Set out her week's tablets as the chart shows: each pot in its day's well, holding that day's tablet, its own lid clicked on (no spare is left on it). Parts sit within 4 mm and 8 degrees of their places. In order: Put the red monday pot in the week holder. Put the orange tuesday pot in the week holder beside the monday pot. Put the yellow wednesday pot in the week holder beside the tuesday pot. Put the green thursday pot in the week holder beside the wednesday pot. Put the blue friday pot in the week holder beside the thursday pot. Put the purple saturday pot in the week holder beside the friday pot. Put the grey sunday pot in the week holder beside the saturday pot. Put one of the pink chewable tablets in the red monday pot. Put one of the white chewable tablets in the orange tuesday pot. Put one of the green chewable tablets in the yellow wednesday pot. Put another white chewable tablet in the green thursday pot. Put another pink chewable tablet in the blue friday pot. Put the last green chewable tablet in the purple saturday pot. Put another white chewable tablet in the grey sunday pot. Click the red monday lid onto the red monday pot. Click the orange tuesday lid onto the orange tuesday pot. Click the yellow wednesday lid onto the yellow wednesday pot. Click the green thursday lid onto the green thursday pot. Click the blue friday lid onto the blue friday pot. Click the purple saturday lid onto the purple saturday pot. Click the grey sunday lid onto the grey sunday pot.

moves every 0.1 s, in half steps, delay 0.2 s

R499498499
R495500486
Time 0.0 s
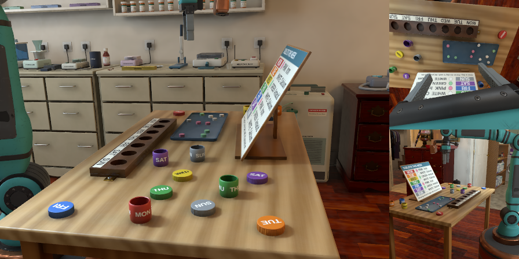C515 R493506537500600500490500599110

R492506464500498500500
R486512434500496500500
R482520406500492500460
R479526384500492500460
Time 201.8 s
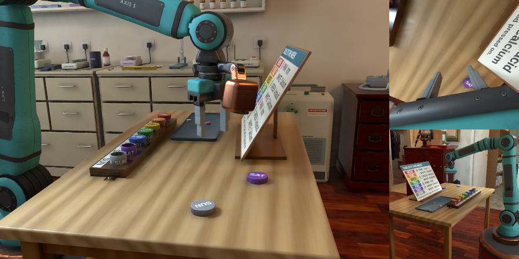C515 R512559453500600501581500559060

R594544431
R574560447
R546562467
R522552483
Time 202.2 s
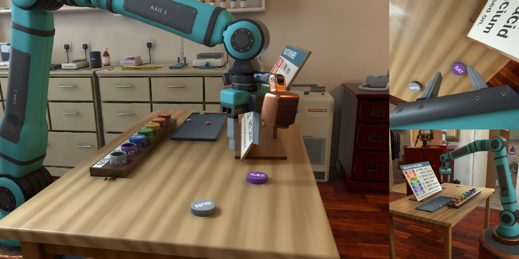C515 R528566441500600501581500559060

R507534493
R500520500
hold
R499502501
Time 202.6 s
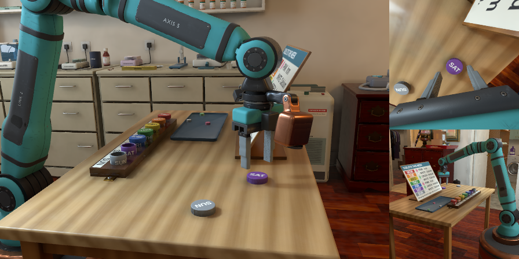C515 R531573439500600500581500559060

hold
hold
R498522504
R500542506
R500550506
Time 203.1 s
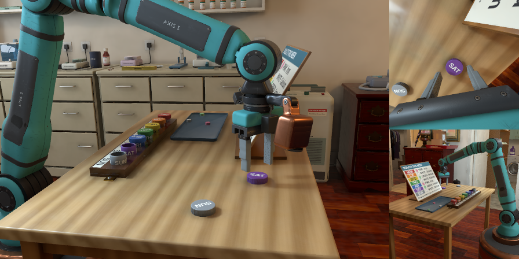C515 R531574439500600500581500559060

R498540504
hold
hold
hold
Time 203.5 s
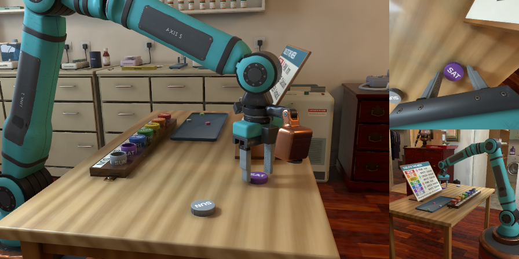C515 R531581439500600500581500559060

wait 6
R499496501500500500460
R499496501500500500460
R499496501500500500460
hold
hold
hold
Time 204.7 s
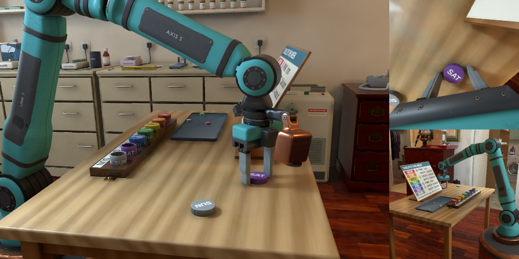C515 R531581440500600500581500559060

R499498501500500500460
R499498501500500500490
R499498501500500500490
R499498501499500499490
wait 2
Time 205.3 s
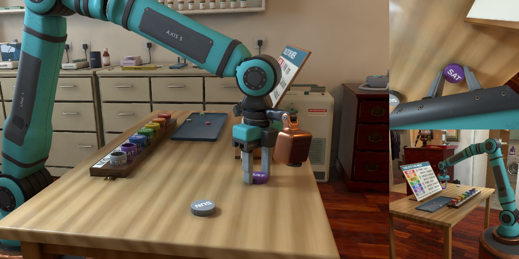C515 R531581440500600500581500559045

R497498503500500500500
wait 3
R499476501
R497452503
R490418507
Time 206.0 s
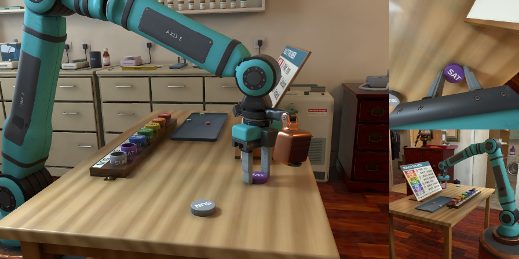C515 R531581440500600500581500559045

R478396512
R453392523
R427404536
R401428549
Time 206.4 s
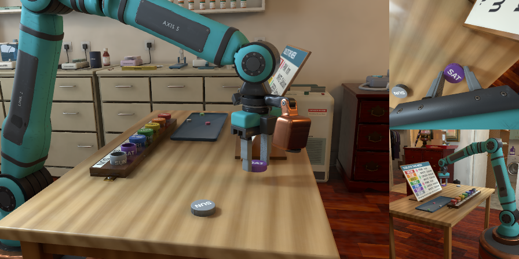C515 R529570441500600500581500559045

R385448558
R376462560
R373470563
R372476561
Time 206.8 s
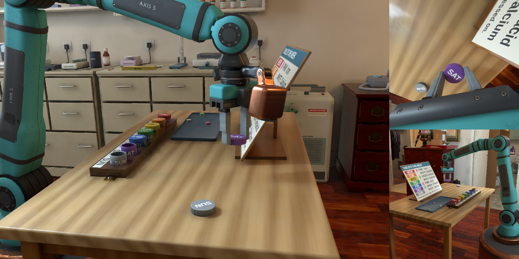C515 R515559448501600500581500559045

R372482564
R372488564
R372492564
R372496564
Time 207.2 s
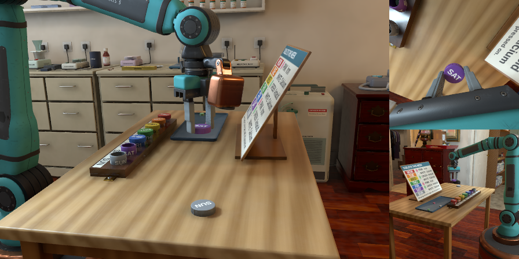C515 R495555457501600500581500558045

R371502563
R371508563
R372512561
R382516558
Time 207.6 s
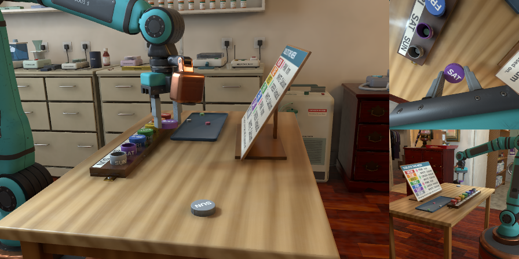C515 R475555467501600500581500559045

R395520551
R422524538
R448526526
R472518514
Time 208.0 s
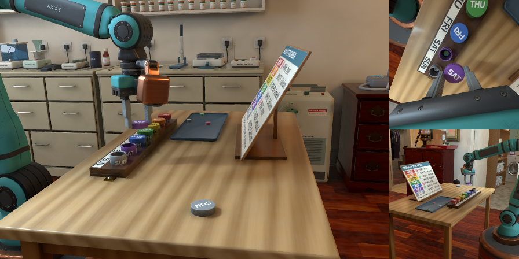C515 R457558475501600500581500559045

R487510506
hold
hold
hold
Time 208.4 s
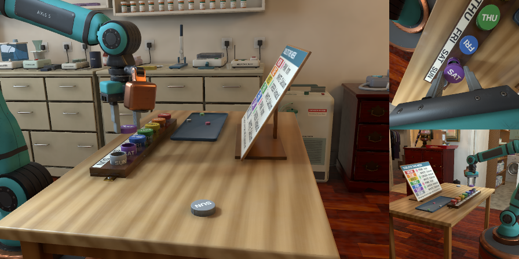C515 R452561478500600500581500559045

hold
hold
R499498499
hold
hold
hold
R497500500
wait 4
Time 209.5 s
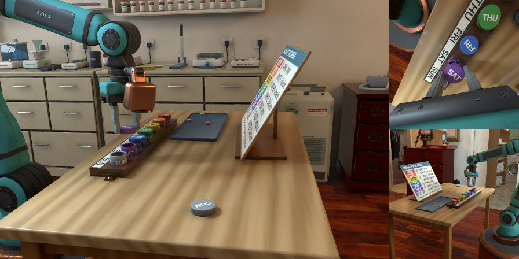C515 R452561478500600500581500559045

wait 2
R499520499
R499542499
R499552499
R497548500
R497534500
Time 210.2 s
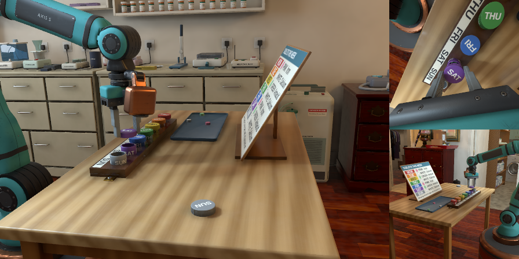C515 R452566478500600500581500559045

R497528500
R500526500
R500524500
R499522501
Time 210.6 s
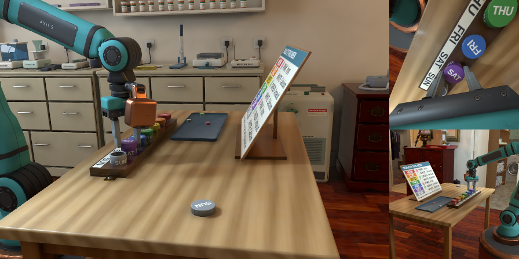C515 R452572477500600500581500559045

R497518500
hold
hold
R499510501
R499502501
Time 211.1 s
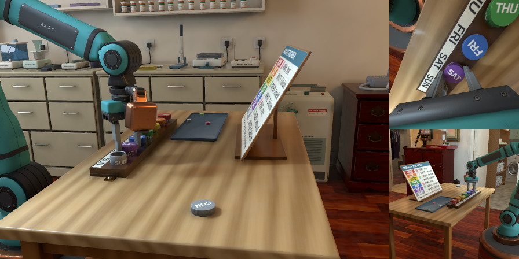C515 R452573478500600500581500559045

hold
hold
R497502500
hold
hold
R497502500500500500510
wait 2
R500498500
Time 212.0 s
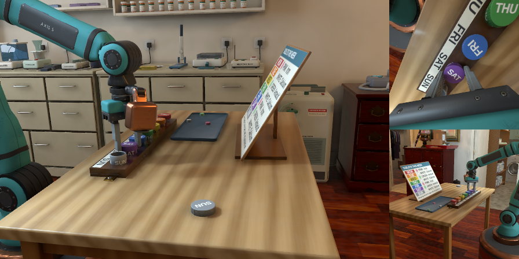C515 R452573478500600500581500559055

hold
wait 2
R500476497
R505452490
R520432466
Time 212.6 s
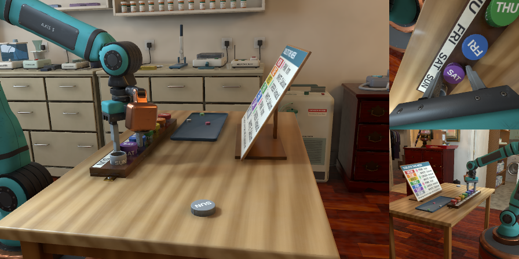C515 R452573478500600500581500559055

R537428440500500500505
R556440409
R568454390
R576468378
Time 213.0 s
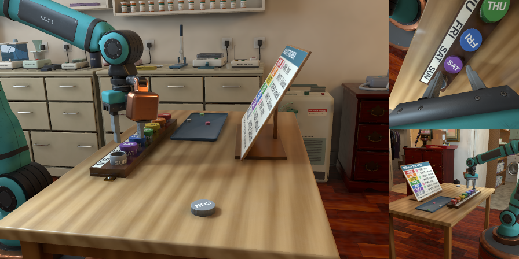C515 R455564472500600500581500559060

R579476372
R580484371
R580490371
R580496371
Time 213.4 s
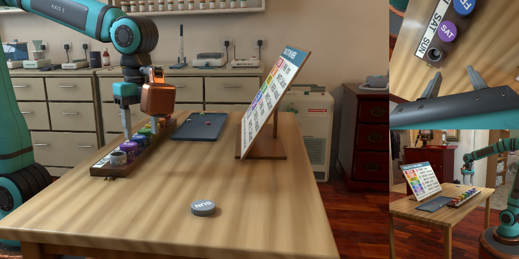C515 R468559454500600501581500559060

R580502371
R582508373
R580514374
R580520374
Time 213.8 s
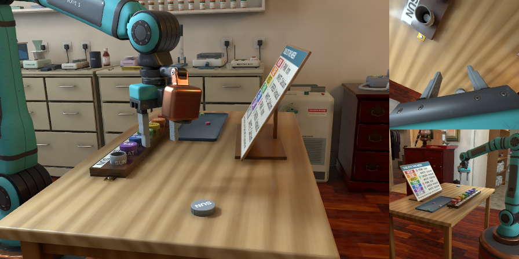C515 R481558433500600501581500559060

R577528379
R566544394
R551560419
R532562449
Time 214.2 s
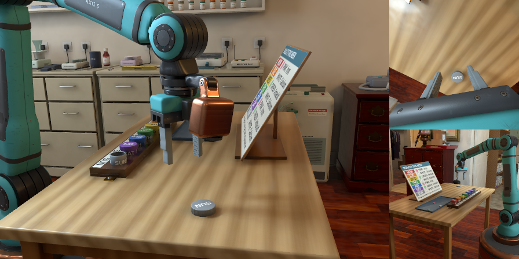C515 R493562414500600501581500559060

R517554474
R506536492
R500522497
hold
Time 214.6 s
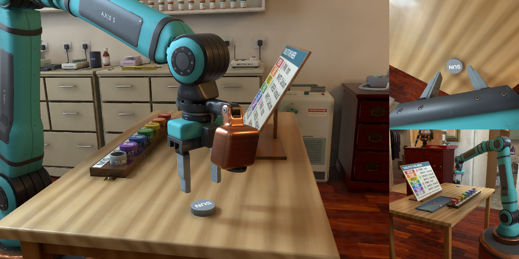C515 R499571405500600500581500559060

R499502501
hold
hold
hold
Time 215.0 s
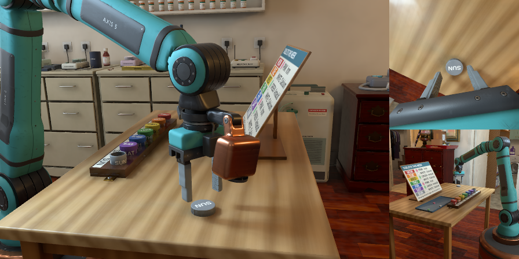C515 R499574405500600500581500559060

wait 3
R498496504
hold
hold
R499522501
R499542501
R499550501
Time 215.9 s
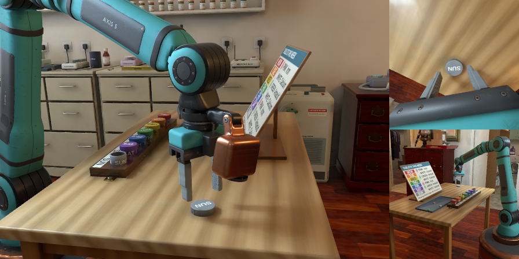C515 R499573405500600500581500559060

R499540501
hold
hold
hold
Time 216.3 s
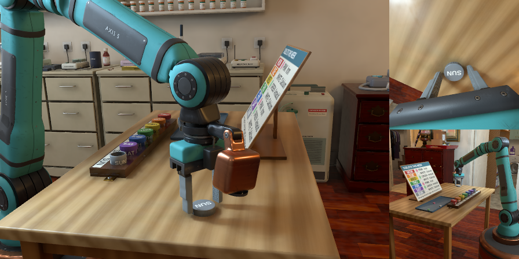C515 R499581405500600500581500559060

hold
R499498501500500500460
R499498501500500500460
R499498501500500500460
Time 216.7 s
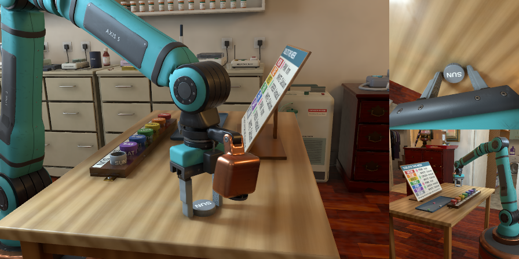C515 R499581405500600500581500559059

R499498501500500500490
R499498501500500500490
R499498501500500500490
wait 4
R497476503
R496452504
R492418510
R485396516
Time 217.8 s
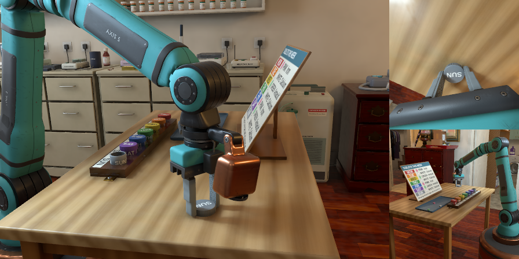C515 R499580405500600500581500559045

R468394537
R447408558
R428428578
R416448592
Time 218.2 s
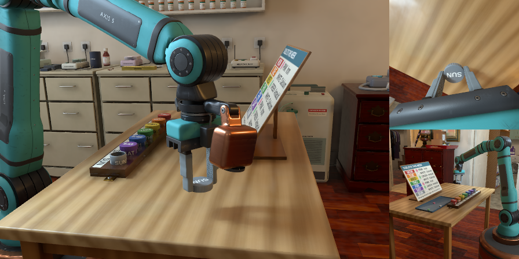C515 R497566408500600500581500559045

R408464599
R405472601
R404478603
R404484605
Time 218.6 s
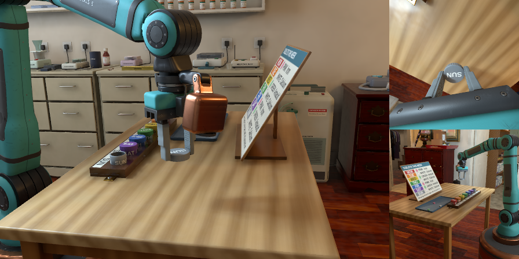C515 R484558422500600500581500559045

R404490605
R404496605
R404502605
R405508604
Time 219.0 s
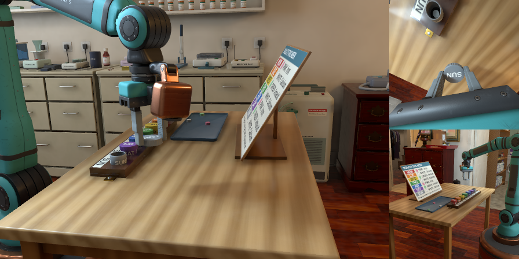C515 R469556438500600500581500559045

R411514596
R422518584
R440524562
R460524542
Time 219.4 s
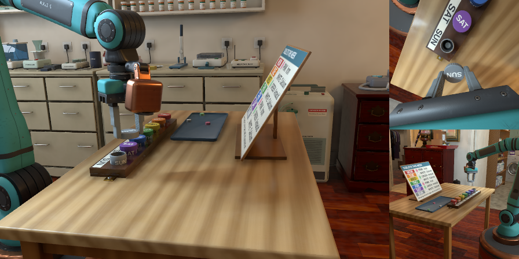C515 R455557454500600500581500559045

R479520522
hold
hold
hold
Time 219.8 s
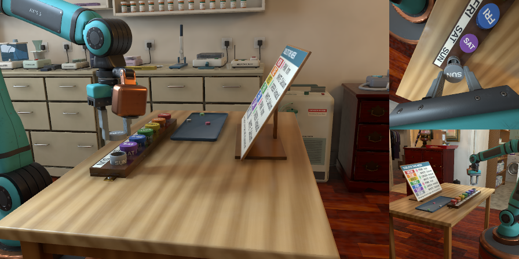C515 R449561460500600500581500559045

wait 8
R499522499
R499542499
R499554499
R497546500
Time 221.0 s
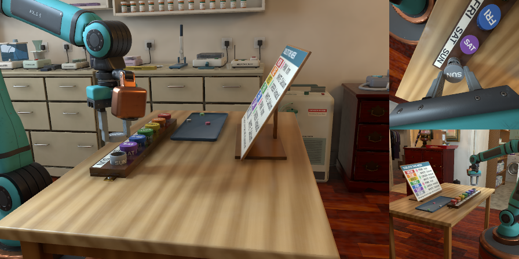C515 R448563460500600500581500559045

R497536500
R497528500
R500526500
R499526501
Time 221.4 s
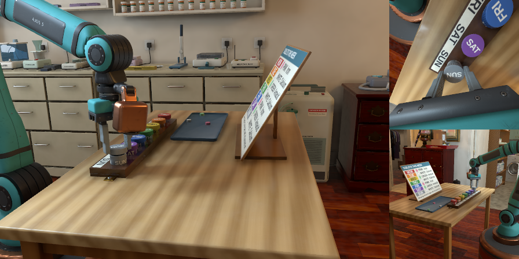C515 R448570460500600500581500559045

R499522501
R497518500
hold
hold
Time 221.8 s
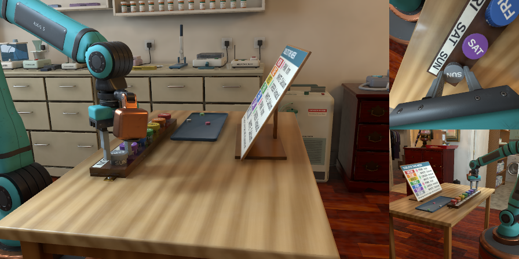C515 R448573460500600500581500559045

R499510501
R499502501
hold
hold
R497502500
hold
hold
R497502500500500500510
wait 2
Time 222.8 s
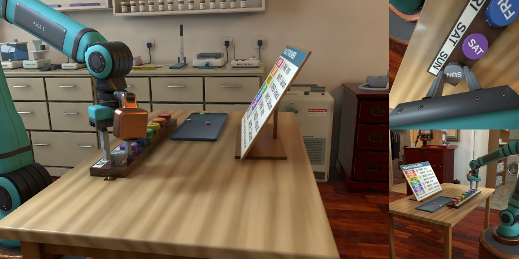C515 R448573460500600500581500559047

R500496500
hold
hold
hold
hold
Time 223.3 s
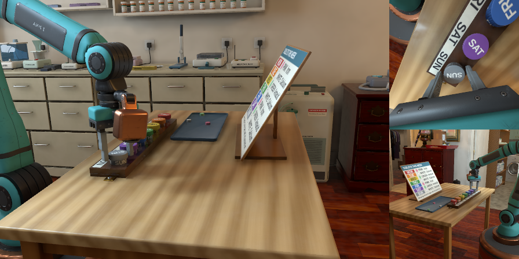C515 R449573460500600500581500559055

R497480500
R497458500
R497428500
R499408501500500500540
R499390501500500500540
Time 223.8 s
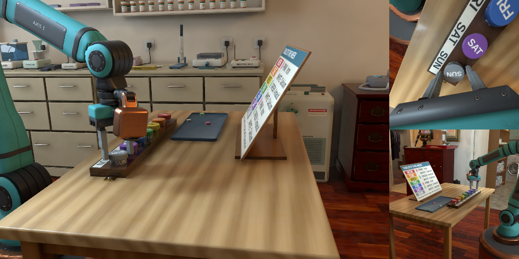C515 R449570460500600500581500559055

R499384501500500500540
R497388500500500500530
R497400500
R497424500
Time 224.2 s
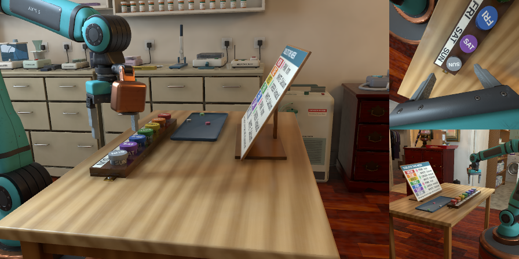C515 R449554460500600500581500559095

R500446500
R500470500
hold
R497494500
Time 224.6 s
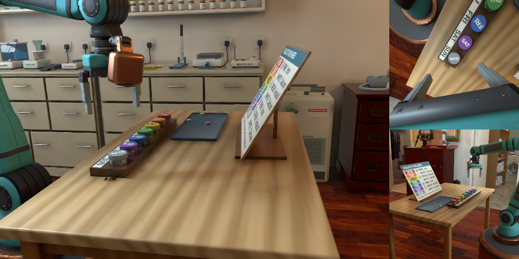C515 R448542460500600500581500559110

hold
hold
hold
hold
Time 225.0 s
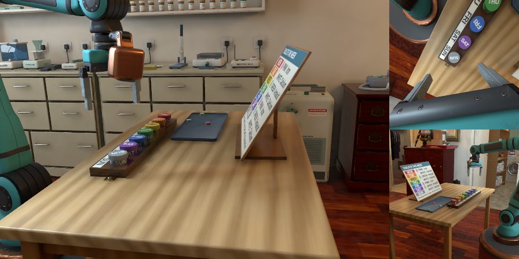C515 R448541460500600500581500559110

hold
hold
hold
hold
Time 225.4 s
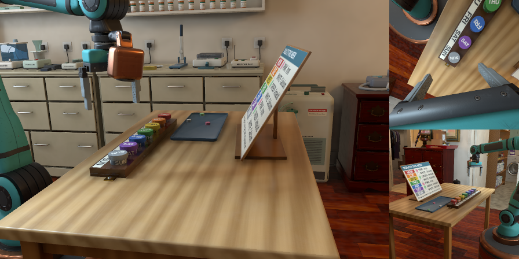C515 R448541460500600500581500559110

hold
hold
hold
hold
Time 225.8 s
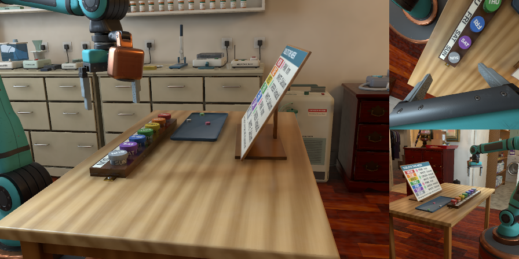C515 R448541460500600500581500559110

done
